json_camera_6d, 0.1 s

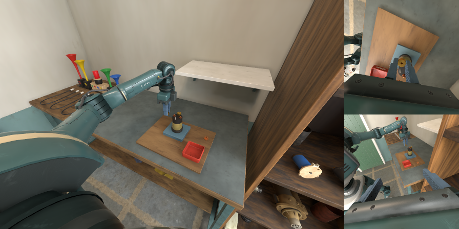R 385 96 172, -67 -1 74, 64 -50 58, 110. L -27 -15 652, -1 81 59, 34 -56 76, 20. Base. Head 34 36. Camera 535, 0 -81 -59
{"right": {"position": [0.385, 0.096, 0.172], "rotation": [-0.368, -0.863, -0.346, 0.644, -0.505, 0.575], "gripper": 0.110}, "left": {"position": [-0.027, -0.015, 0.652], "rotation": [-0.941, -0.204, 0.269, 0.338, -0.555, 0.760], "gripper": 0.020}, "base": [0.000, 0.000, 0.000], "head": [0.586, 0.632]}

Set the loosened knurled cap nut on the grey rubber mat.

{"right": {"position": [0.385, 0.096, 0.172], "rotation": [-0.368, -0.863, -0.346, 0.644, -0.504, 0.575], "gripper": 0.110}, "left": {"position": [-0.052, 0.001, 0.669], "rotation": [-0.684, -0.435, 0.585, 0.729, -0.403, 0.553], "gripper": 0.000}, "base": [0.000, 0.000, 0.000], "head": [0.586, 0.632]}
